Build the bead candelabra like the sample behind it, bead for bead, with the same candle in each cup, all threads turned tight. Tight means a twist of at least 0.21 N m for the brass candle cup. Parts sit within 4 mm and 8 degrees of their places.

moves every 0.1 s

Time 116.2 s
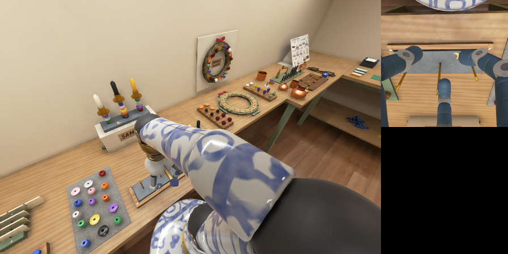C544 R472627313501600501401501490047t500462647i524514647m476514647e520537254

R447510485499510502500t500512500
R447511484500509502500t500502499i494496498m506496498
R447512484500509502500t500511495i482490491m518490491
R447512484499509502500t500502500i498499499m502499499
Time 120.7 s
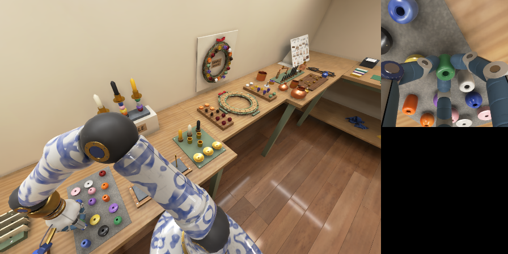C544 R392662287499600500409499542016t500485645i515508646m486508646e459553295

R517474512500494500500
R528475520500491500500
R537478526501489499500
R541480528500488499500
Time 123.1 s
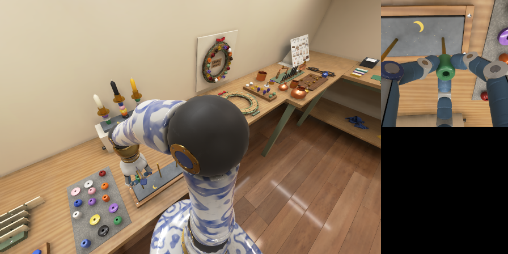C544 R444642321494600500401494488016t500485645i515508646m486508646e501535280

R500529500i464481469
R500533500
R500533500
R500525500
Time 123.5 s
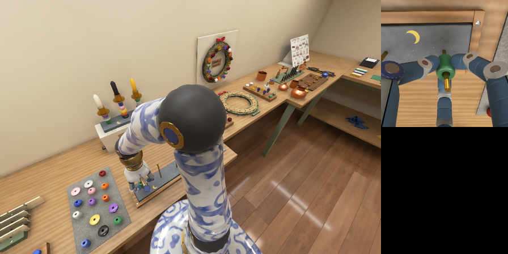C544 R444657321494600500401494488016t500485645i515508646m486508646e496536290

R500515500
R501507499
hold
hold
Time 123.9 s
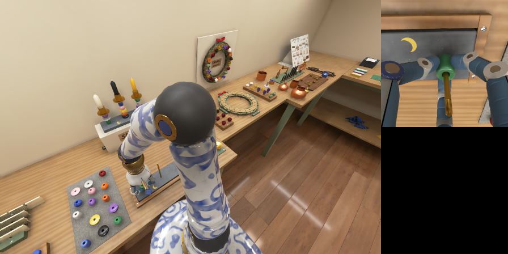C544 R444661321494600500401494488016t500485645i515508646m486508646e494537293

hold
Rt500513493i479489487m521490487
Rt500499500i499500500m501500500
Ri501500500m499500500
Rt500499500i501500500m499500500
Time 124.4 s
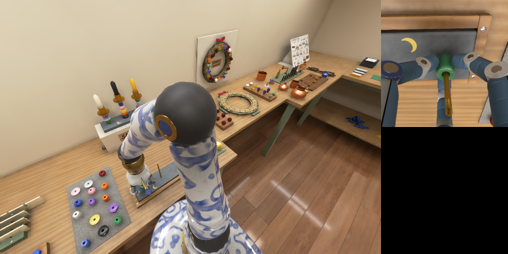C544 R444661321494600500401494488020t500483645i516510647m484509647e494537293

Rt500499499i501500499m500501499
Rt500498499i502501499m499501499
Rt500494501i504502500m496503500
Rm496503500
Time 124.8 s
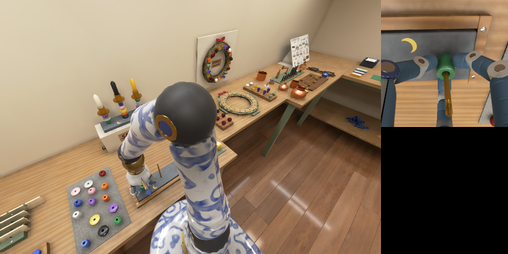C544 R444661321494600500401494488023t500482645i518510646m482510646e494537293

Rm497502500
Rm499500500
R500495501t500499500
R500487501
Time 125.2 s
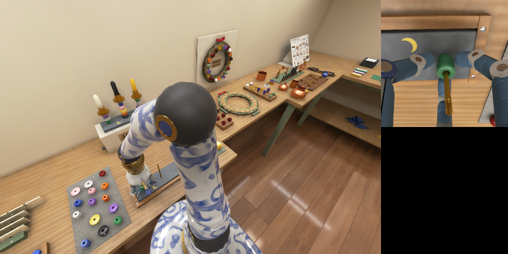C544 R444660321494600500401494488031t500477646i520512646m479512647e494537292

R500474500
R500460500
R493456501500499500500t500494500i506503500m495503500
R479464502
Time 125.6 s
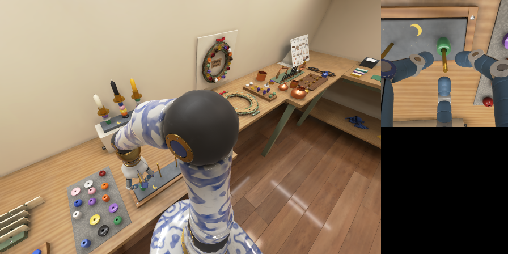C544 R443645321494600501401494488034t500475646i521512646m478512647e499535282

R465480503500498499500
R454498504500496499500
R448510505500496499500
R447515505500496499500
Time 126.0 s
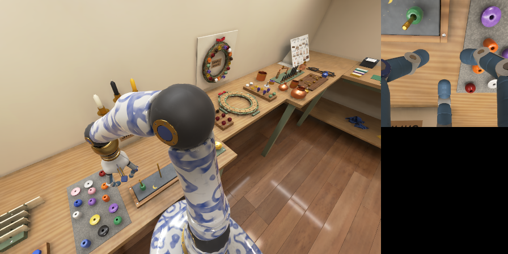C544 R428642322495600500401495484043t500471646i526515646m474515647e491538293

R446516505500496499500
R447516505500497500500
R447516505500497500500
R447516504501496500500
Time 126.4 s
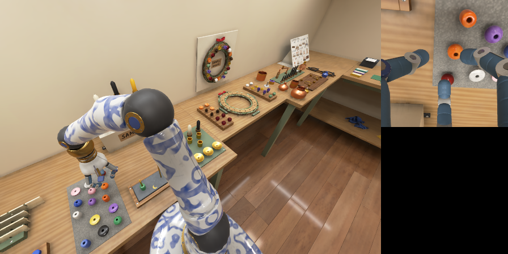C544 R402649325498600499402498478044t500471646i526515646m474515647e473549307

R448516505501496500500
R449516505501496500500
R457514504500497500500
R469510503500497500500
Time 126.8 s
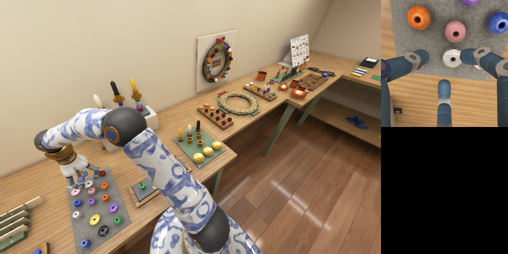C544 R383654327500600499404500473044t500471646i526515646m474515647e456564312

R482505502
R493502500501499501500
R498501500
hold
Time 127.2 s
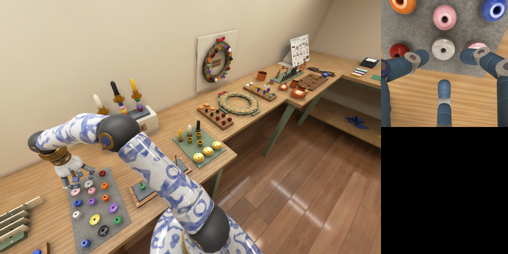C544 R377656327500600500404500471044t500471646i526515646m474515647e452568312

hold
R501505500
R502512499
R501519499e498507506
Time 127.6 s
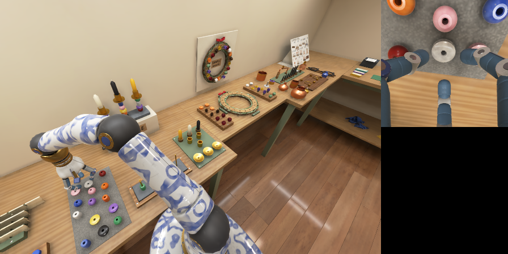C544 R377659327500600500404500471044t500471646i526515646m474515647e452568312

R500522499
R501519500
R501512500
R500505500
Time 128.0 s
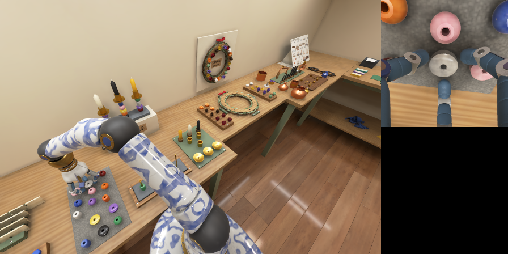C544 R377667327500600500404500471044t500471646i526515646m474515647e450571314

hold
R500500500
Rt500502500i498499500m503499500
Rt500504500i496498500m505498500
hold
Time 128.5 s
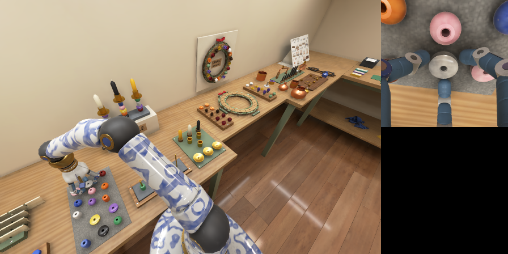C544 R377667327499600500404499471040t500472646i525514646m476514647e450572314

Rt500504500i496498500m504497500
Rt500504500i496498500m504497500
Rt500504500i496498500m504497500
Rt500501500i499500500m502499499
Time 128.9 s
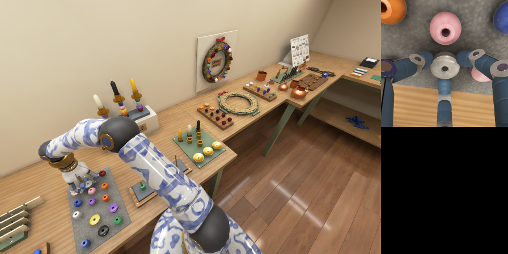C544 R377667327499600500404499471032t500476647i521512647m480512647e450572314

Rt500511495i485491493m516491492
Rt500523488i472484481m529483480
Rt500530482i464479472m536479471
Rt500529483m535479473
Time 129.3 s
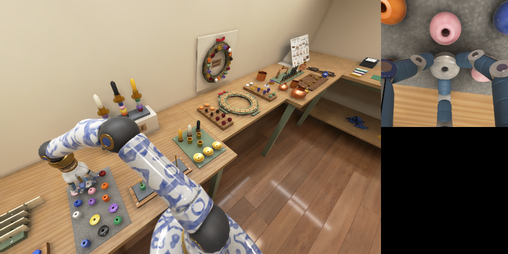C544 R377667327499600500404499471028t500478646i519511645m482511645e450572314

Ri466480474
Ri466479474m534481474
hold
Rt500523488i472481480m529484481
R500498500t500520490i476483484m526486484
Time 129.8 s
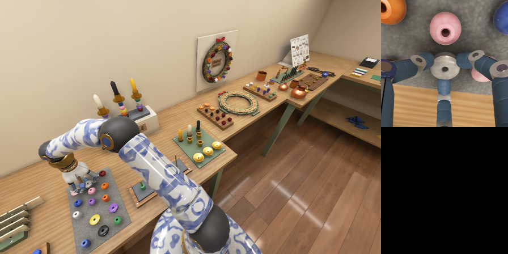C544 R377667327499600500404499471028t500478645i519512646m481510645e450572314

R500492500
R501485500m526486485
R503477500500501500500
R508472499
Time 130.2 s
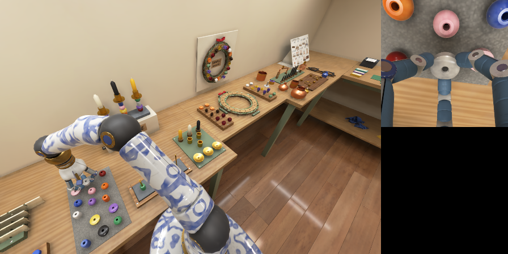C544 R378660327499600500404499472028t500478645i520512646m482511646e452569313

R522474498500502500500
R536479497500503500500
R545481496500504500500t500522489i473482482m527485482
R547482495499503499500t500524487i470480479m530483479
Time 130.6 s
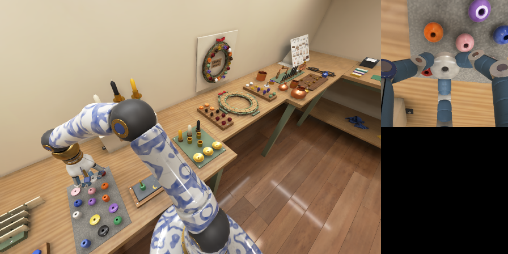C544 R394651326499600501403499476028t500478645i520512646m482511646e464556310

R549483496499503499500t500527485i467479475m533482475
R549483496500503499500t500528484i466478474m535481474
R549483495500503499500i466478473
R549483495499503499500
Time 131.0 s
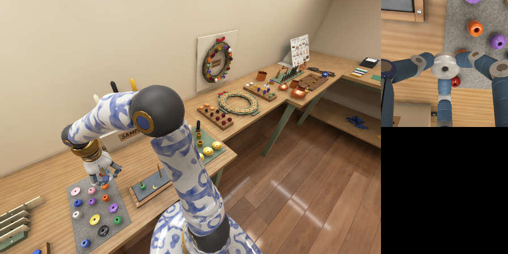C544 R414644323499600501402499480028t500478645i520512645m482511645e481544302

R549483496499504499500
R549483496499504499500
R548484496500503499500
R544485496500503499500
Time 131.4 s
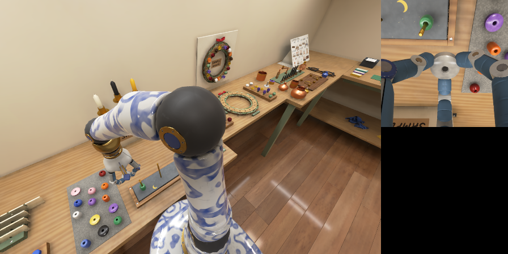C544 R435637322498600501401499486028t500478645i520511645m482510645e496536287

R533488497
R521493498499502499500
R511497499
hold
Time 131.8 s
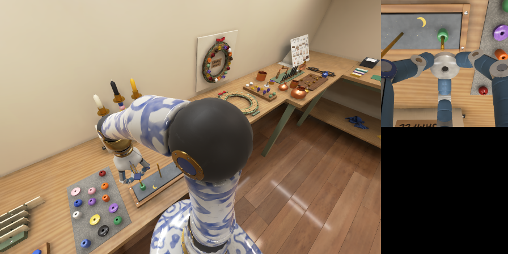C544 R443634321499600500401499488028t500478645i520511645m482510645e501534277

hold
hold
R501507501i466477473m534481475
R501515502
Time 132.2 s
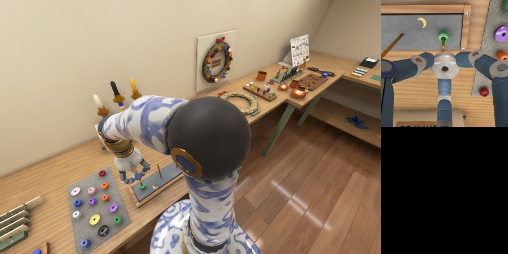C544 R443636321499600500401499488028t500478645i520511646m482510645e501534278

R501521502
R501521501
R501518501
R500516501
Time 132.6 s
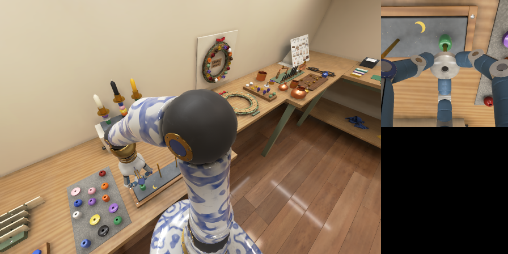C544 R443645322499600500401499488028t500478645i520511646m483510645e499535283

R500522500
R500528500
R500525500
R500516499
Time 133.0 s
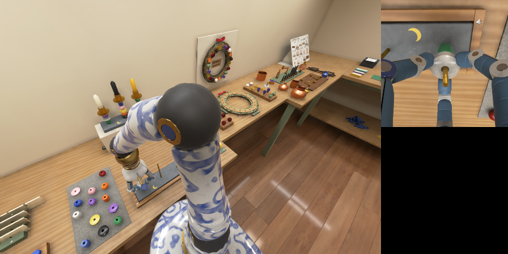C544 R443654321500600500401499488028t500478645i520511646m483510645e495537290

R500507499
R500502500
hold
hold
Rt500515493i481487489m518490490
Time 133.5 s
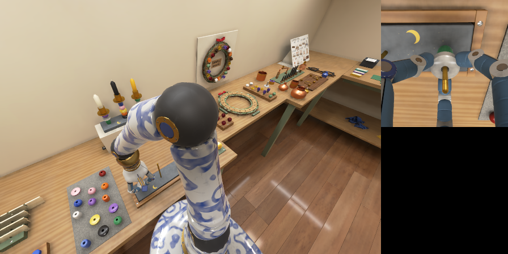C544 R443656321499600500401499488028t500478645i520511646m482510645e494537292

Rt500501500i499500500m501500500
Rt500499500i501500500m499500500
Rt500499500i501501500m499500500
Rt500499499i501500499m499500499
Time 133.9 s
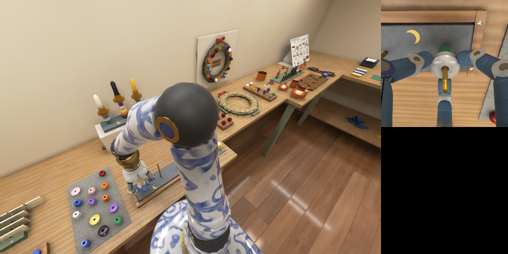C544 R443656321499600500401499488033t500475646i522512646m480512646e494537292

Rt500498499i501501499m499501499
Rt500497500i502501500m498501500
Rm498501500
R500496500i502501501m496502501
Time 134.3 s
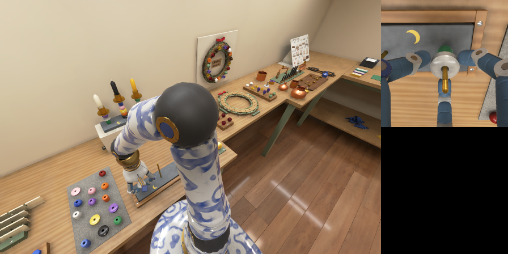C544 R443656321499600500401499488038t500472646i524513646m478513646e494537292

R500489500t500499501i502501501
R500477500t500498501m497502501
R500464501i501501500
R490463498500498500500t500501500i498499500m502499500
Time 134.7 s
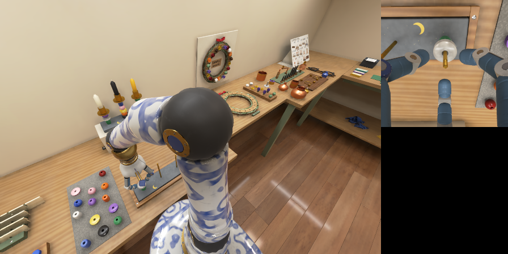C544 R443645322499600500401499488042t500471647i525514647m475515647e498535285

R474476492500494500500t500508498i490495497m510494497
R460491489500490500500t500502499i497499499m503498499
R455504488500488500500t500508497i490495496m510494496
R453512487500486500500t500498501i504502501m496502501
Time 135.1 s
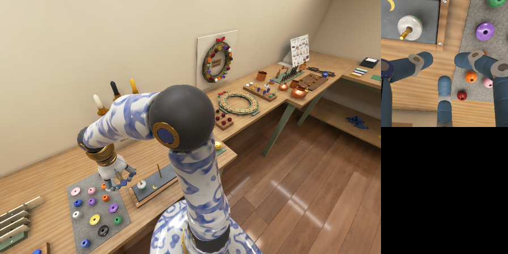C544 R426642317500600500404500473026t500477644i518510644m483510644e493537290

R453515488500485500500i504502502m495503502
R453516487500484501500
R454516487500484501500t500498501
R455516487500485501500
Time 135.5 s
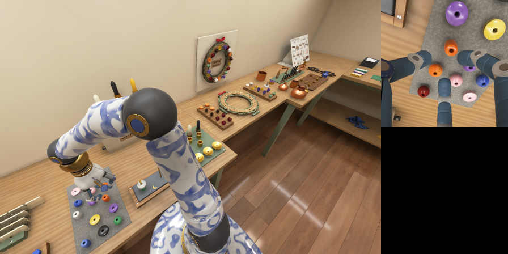C544 R408648312500600500411500454037t500474646i523513646m477513647e478545301

R455516488500485501500
R462513490500486501500
R475509493500489501500
R486505496500492501500
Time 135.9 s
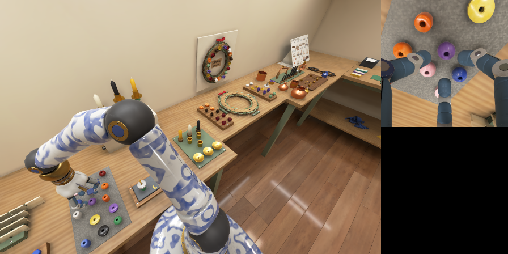C544 R392654308500600500423500436037t500473647i523513647m477514647e465554306

hold
R499500500
hold
hold
R501506500
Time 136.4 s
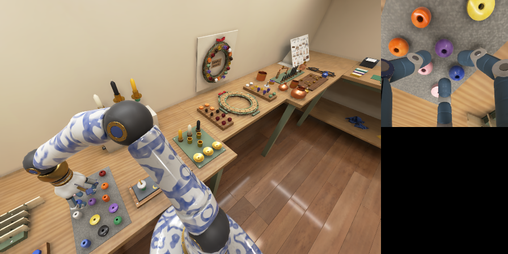C544 R391654307500600500425500434037t500473647i523513647m477514647e463554306

R501514499e497505505
R500522499e494509507
R500525500
R500521500
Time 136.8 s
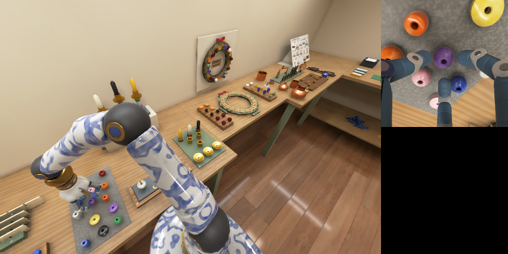C544 R391661307500600500425500434037t500473647i523513647m477514647e461558309

R501514500
R501507500
hold
hold
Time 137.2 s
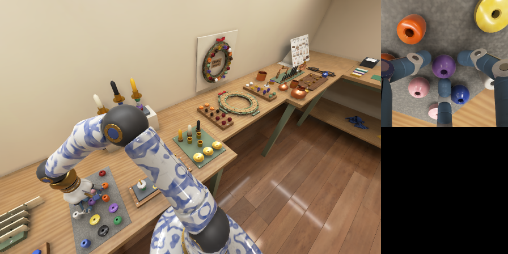C544 R391666307500600500424500434037t500473647i523513647m477514647e459559309

Rt500503500i498499500m502498500
Rt500505500i496498500m504497500
Rt500505500m504497500
Rt500505500i496497500m505498500
Rt500505500i496497500m505498500
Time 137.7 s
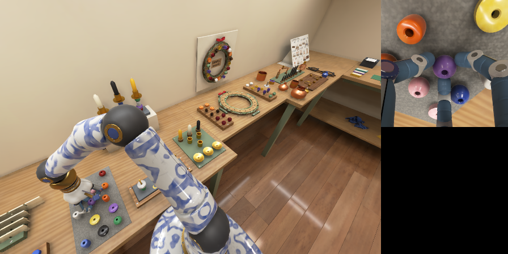C544 R391666307500600500424500434028t500478647i519511647m481511647e459559309

Rt500503500i496497500m505497500
Rt500511495i486492493m514492493
Rt500522487i472484481m527484481
Rt500531480i463479469m536479469
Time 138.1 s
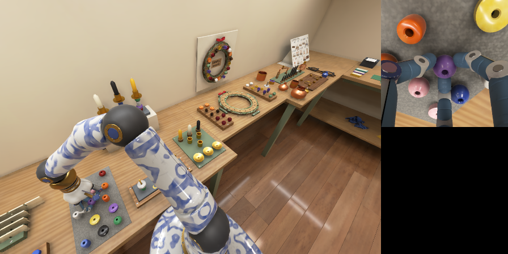C544 R391666307500600500424500434023t500481646i518510647m483510647e459559309

Rt500529481m535480471
hold
Rt500528482m534480472
Rt500523487i470481477m528483479
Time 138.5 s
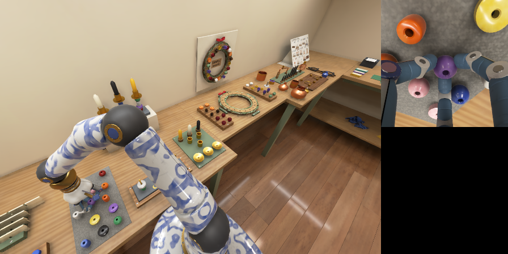C544 R391666307500600500424500434022t500482645i517511646m484510646e459559309

R500499500t500519490i474483482m525485483
R500493500
R500485500
R503478501500503500500
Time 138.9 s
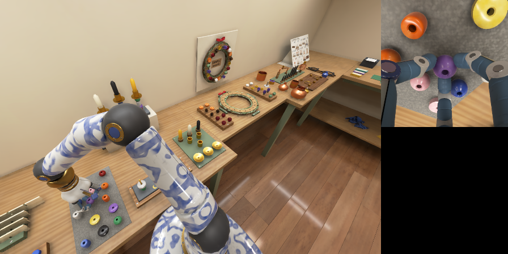C544 R392662307500600500424500435023t500481646i517510646m484509646e461558309

R508475502500506500500
R521479506500509500500
R535483509500512500500
R543484512500513500500t500522488i472483479m526485481
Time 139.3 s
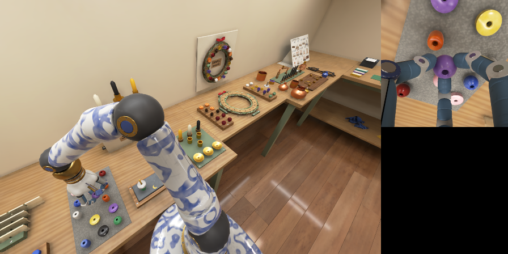C544 R402653310499600500415499447023t500481646i517510646m484509646e470550305

R544482512500513500500t500525486i469481476m529483478
R545481512500513499500t500527483i466479472m532481474
R545481513499513499500t500529482i465479470m534480472
R545481513499513499500
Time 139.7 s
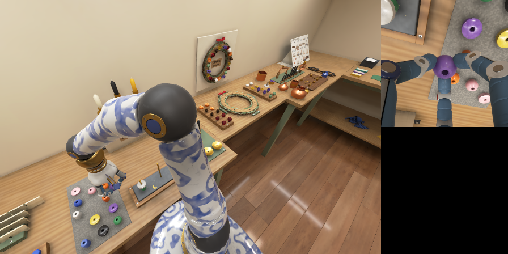C544 R422645315499600500407499464022t500481646i517510646m484509646e486540297

R545481512500513499500m533481473
R544482512500513499500
R540483511500513499500
R530487509500510499500
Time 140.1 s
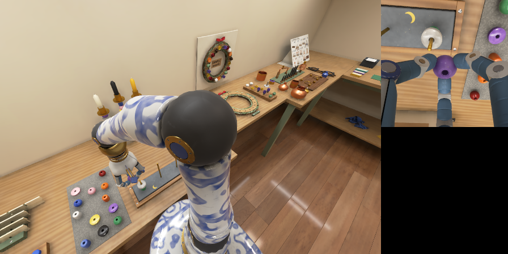C544 R439638320499600500401499483022t500481646i517510646m484509646e498535283

R519492505500507499500
R510496503500504499500t500526485i468479474m531482476
Rt500521489i474482481m525486483
Rt500520490i475482482m524486484
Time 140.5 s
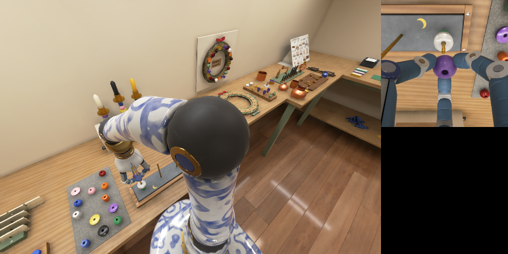C544 R443637321499600500401499488022t500481646i517510646m484509646e501534278

hold
R500501500t500521489i474483481
R500507501
R501513502
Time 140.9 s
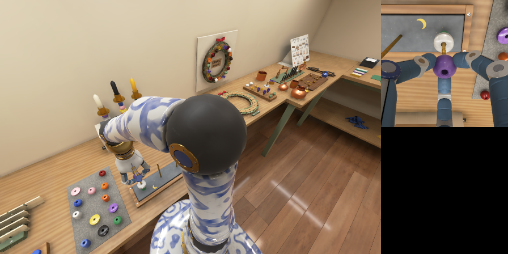C544 R443639321499600500401500488023t500481646i518509646m484509646e500535280

R501515501
R501515500
R500518500
R500521500
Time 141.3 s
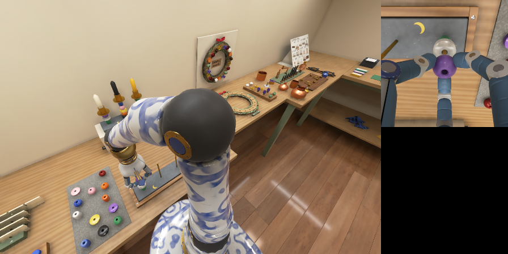C544 R443646321500600500401500488023t500481646i518509646m484509646e498535284

R500519500t500523488i472483480m525485483
R500514499t500524487i470482478m527484481
R500507500t500525486i469481476m528483479
R500502500
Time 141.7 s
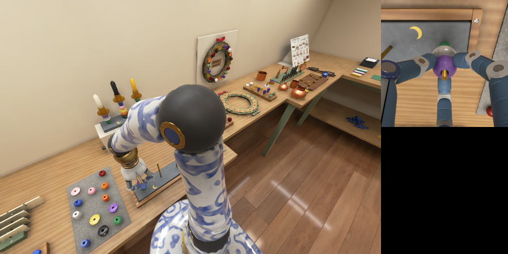C544 R443651321500600500401500488022t500481646i517510646m484509646e496536289

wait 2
Rt500520490i476485484m522487486
Rt500507497i491494496m508495496
Rt500499500i501500500m499500500
Rt500499500i501500500m499500500
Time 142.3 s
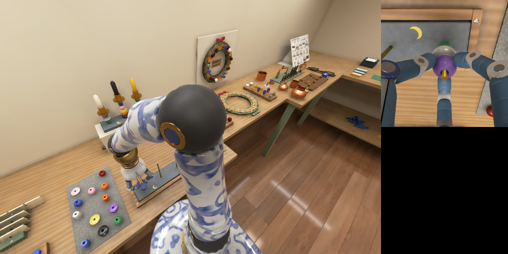C544 R443651321500600500401500488024t500480646i518510646m483509646e496536288

Rt500498500i501501500m499501500
Rt500498500i501501500m499501500
Rt500495500i504502500m496503500
Ri504502500m495503500
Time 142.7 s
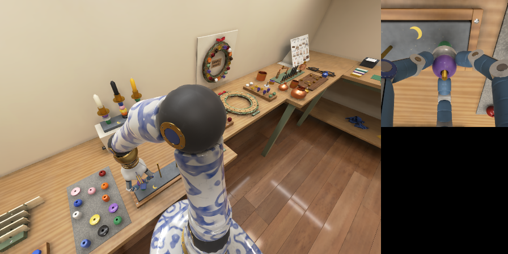C544 R443651321500600500401500488033t500475646i521512647m480512646e496536288

Ri503502500m496502500
hold
R500499500
R500492500
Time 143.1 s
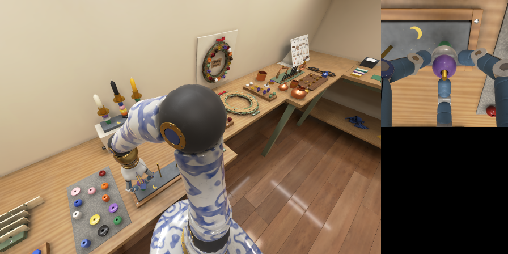C544 R443651321500600500401500488037t500473646i523513647m477513646e496536288

R500484500500501500500t500497500i502501500m497502500
R499477499500505500500
R497474496499508500500i502501500
R490485486499512500500
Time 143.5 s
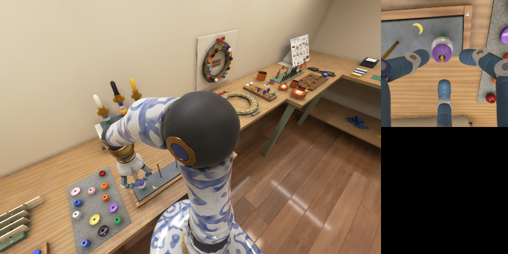C544 R442641320499600500400499496043t500471646i525514647m474515646e499535282

R483500477500516500500
R479509473500518500500
R479511472500518500500
R480511473500517501500
